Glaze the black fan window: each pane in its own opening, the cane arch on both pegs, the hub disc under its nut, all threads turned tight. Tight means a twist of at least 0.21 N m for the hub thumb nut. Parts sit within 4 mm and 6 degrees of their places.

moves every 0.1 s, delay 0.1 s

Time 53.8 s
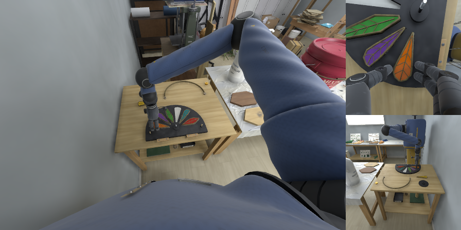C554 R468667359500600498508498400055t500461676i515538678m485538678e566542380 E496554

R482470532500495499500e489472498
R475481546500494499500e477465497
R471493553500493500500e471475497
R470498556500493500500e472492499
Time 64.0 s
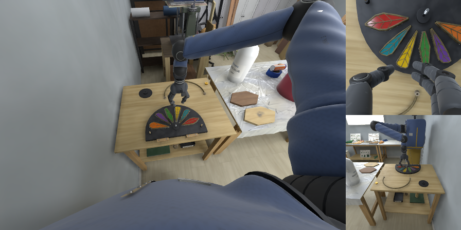C554 R509657394500600500402500480059t500458680i515540681m485540681e605532370 E496554

Rt500452498i500546498m500549497
Rt500465495m500535495
Ri500520495
Rt500493498m500507498
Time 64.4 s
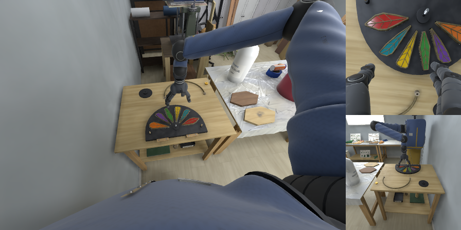C554 R509657394500600500402500480152t500411678i515585679m485588679e605532370 E496554

Rt500497499
R499499501500499500500t500503499i500496500m500497500
R502499513500494500500t500512499i500488500m500489499
R505499526500489500500i500488500
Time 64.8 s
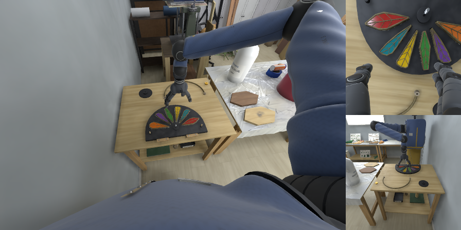C554 R509658397500600500403500476149t500413677i515584679m485585679e605532370 E496554

R506498534500486500500t500510499i500489499m500490499e496496501
R507498538500484500500t500508500i500489500m500489500e492494502
R508498540501483500500t500507500i500488500m500488500
R508498540501483500500t500506500i500488500m500488500
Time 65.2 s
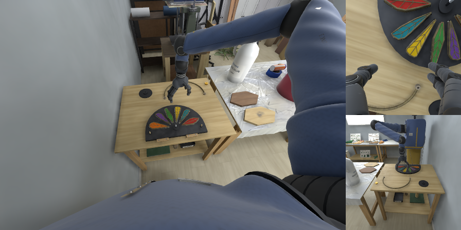C554 R513658413500600499411499454122t500426677i515569678m485570678e603530370 E496554

R507498540501483499500t500506500i500488500m500488500
R507498540502483499500t500507500i500488500m500488500
R507498540501483500500t500508500i500488500m500488500e486497504
R508498540501483500500t500509500i500488499m500488500e483498505
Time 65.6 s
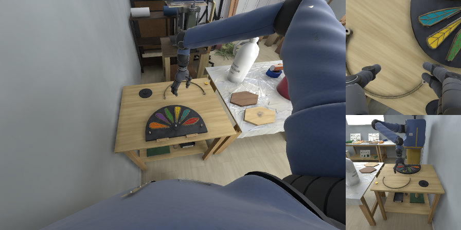C554 R517658431500600499427499432099t500434677i515555678m485556678e597529372 E496554

R507498539501483500500t500509500i500488494m500488496e480500506
R507498539502483500500t500510500i500488489m500488491e479500506
R507498540502483500500t500510500i500487484m500487485
R508498539501483499500t500509500i500489488m500488486
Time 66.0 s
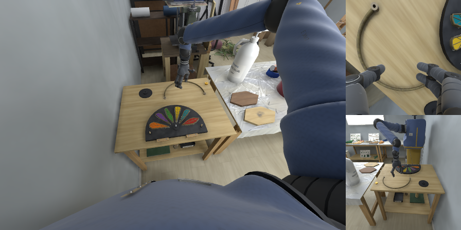C554 R521657449499600499447499415071t500445677i515538667m485540669e588528374 E496554

R507499539501483499500t500511494i500489493m500489491
R507498540502483500500t500512488i500490497m500490496e472513508
R508499540502483500500t500512485i500494499m500494499e472519508
R508501539501483499500t500512487i500495499m500494499e465522508
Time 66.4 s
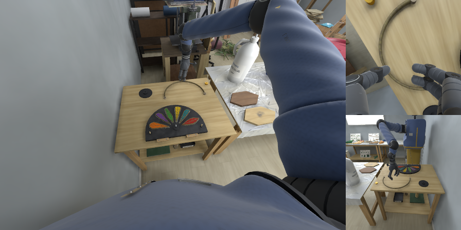C554 R525657467499600499471499404044t500460666i515526660m485528660e577531377 E496554

R506508537501484499500t500510493i500497500m500495500e459532509
R505517533501486499500t500508497i500497500e458537508
R504528524502490499500t500506499e464545505
R502534515502493499500t500505500e469548503
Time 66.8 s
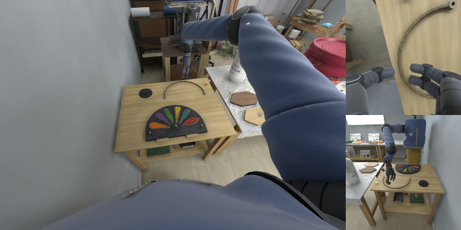C554 R528665482500600499492499400029t500471659i515523660m485523660e561545380 E496554

R502534505t500503500
R500527500t500504499i500498499m500498499
R499514498t500500499i500499500m500499500
Rt500503499i500497499m500497499
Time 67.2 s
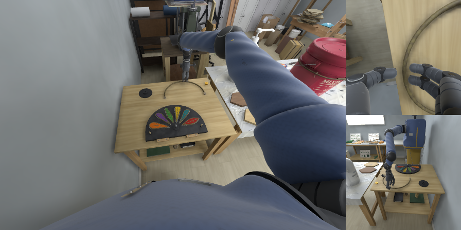C554 R528677484500600500495500400024t500475658i515522659m485522660e556556381 E496554

R500498498t500501501i500501501m500501501
Rm500501500
R500499498500500500500
R499499498i500501500m500501500
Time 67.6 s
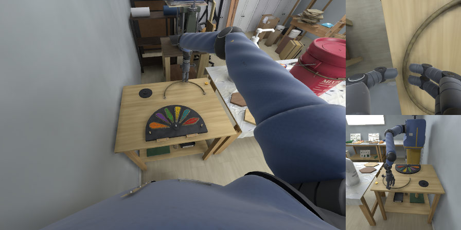C554 R528677484500600500495500400024t500476659i515522660m485522660e556555381 E496554

R499500497t500501500i500499500m500499500
R499501496t500503499i500497499m500497499
R500503495t500502499i500499499m500499499
R500504496t500504498i500497499m500497499
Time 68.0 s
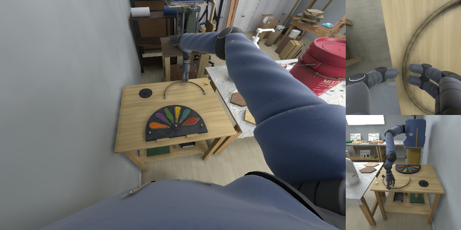C554 R528678483500600500495500400020t500478658i515521660m485520659e557556381 E496554

R499504497t500500501i500500501m500500501
R499504497i500500501
R499504497
R500504498t500499500
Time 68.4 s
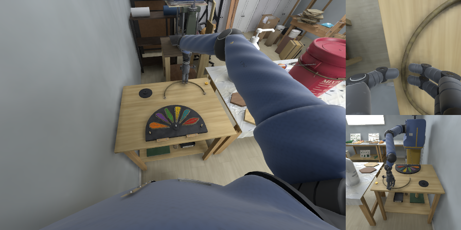C554 R528680483500600500495500400019t500478659i515520660m485520660e557557381 E496554

R500505498
R500505498
R499504498
R499504498
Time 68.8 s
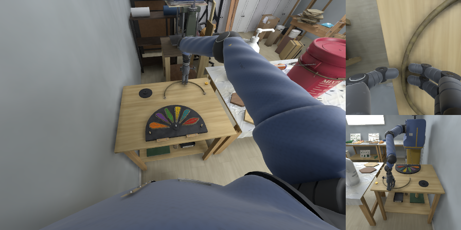C554 R528683483500600500495500400020t500478659i515520660m485520660e555560381 E496554

R499498498
hold
R500498498
hold
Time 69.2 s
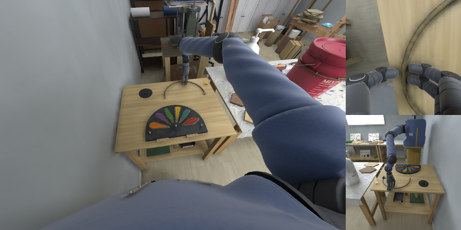C554 R528683483500600500495500400020t500478658i515520660m485520660e555560381 E496554

hold
hold
Rt500501500i500499500m500499500
R500498497t500505500i500495500m500495500
R500497497
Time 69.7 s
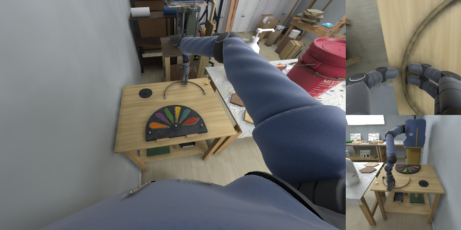C554 R528683483500600500495500400018t500479658i515519660m485519660e556559381 E496554

Rt500504500i500495500m500495500
Rt500503500i500495500m500495500
Rt500503500i500495500m500495500
Rt500500501i500495500m500499500
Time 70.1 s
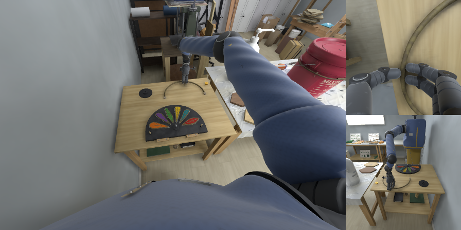C554 R528683483500600500495500400008t500483659i515514661m485514661e556559381 E496554

Rt500501498i500498498m500497498
Rt500508495i500494496m500493496
Rt500514491i500490493m500489493
hold
Rt500514492i500488494m500488494
Rt500515491i500487493
Rm500487494
hold
R500494498
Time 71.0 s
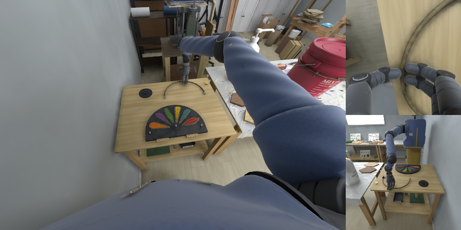C554 R528683483500600500495500400006t500484658i515512660m485513660e556559381 E496554

R500486498
R500477498
R500470497
R500470498
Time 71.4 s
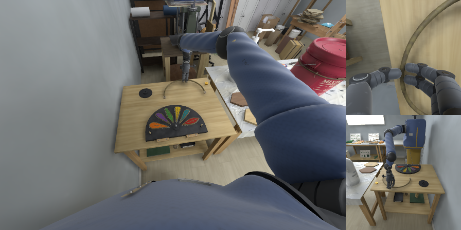C554 R528674483500600500495500400006t500484658i515513661m485512660e559552381 E496554

R500476498
R499485498
hold
hold
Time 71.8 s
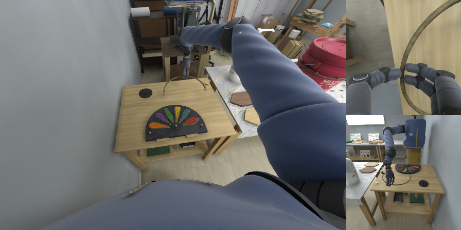C554 R528668483500600500495500400006t500484658i515513661m485512661e560548381 E496554

hold
hold
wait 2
R500497496
hold
